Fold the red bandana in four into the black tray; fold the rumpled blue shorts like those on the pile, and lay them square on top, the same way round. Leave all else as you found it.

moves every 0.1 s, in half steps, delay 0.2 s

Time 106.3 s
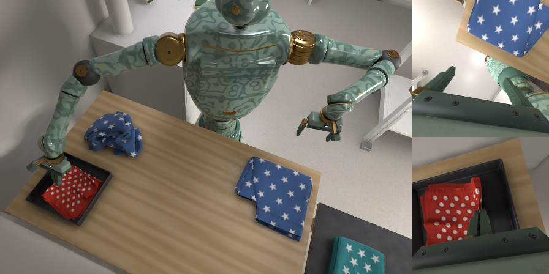C560 R355768341482589458408500539002e401681414 L617720376500600500402500520108e672664423

R492504504
hold
hold
hold
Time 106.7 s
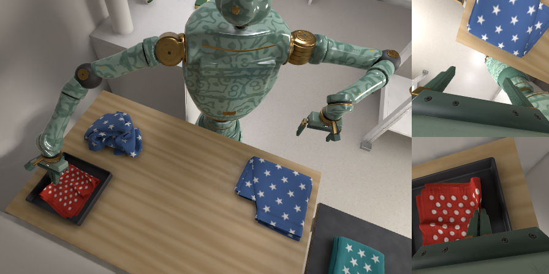C560 R353770342482589458408500539002e401683413 L617720376500600500402500520108e672664423

R501502506502496501500
R501504511500494503500
R501504511500496503500
R500504510500498500520
R497502508
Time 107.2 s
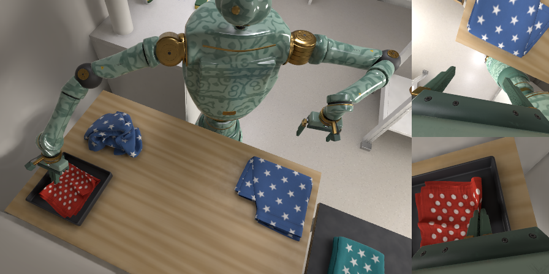C560 R353770344482589458407499537002e401683414 L617720376500600500402500520108e672664423

R495500506500500500526
R493492505
R493480505500500500512
R493462509
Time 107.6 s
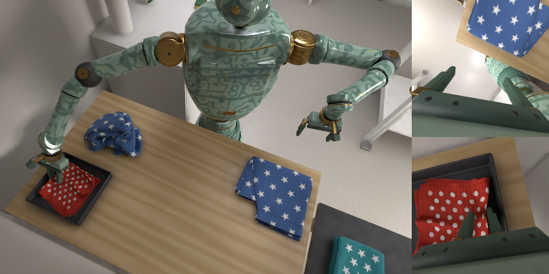C560 R352770345482589458407499536028e401682415 L617720376500600500402500520108e672664423

R490448513500500500504
R497444513504500498500
R506446515508500496505
R515436522511500496500
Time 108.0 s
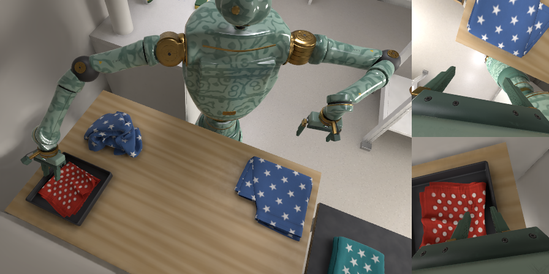C560 R350762347482589458407498536044e398674419 L617720376500600500402500520108e672664423

R525424533512500494504
R533422542513500493500e495432539
R538426545516502492503e501436541
R546432549517502491500
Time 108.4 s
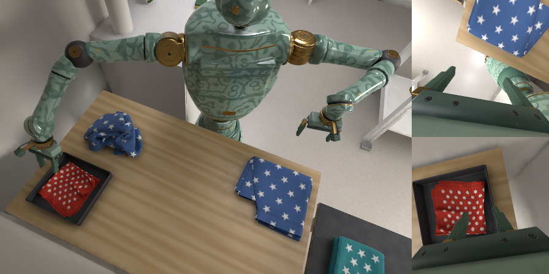C560 R354747353485593466407498536053e397660426 L617720376500600500402500520108e672664423

R550438552516502490500
R555442553515502491500
R557446553513502493503
R554454551513502493500
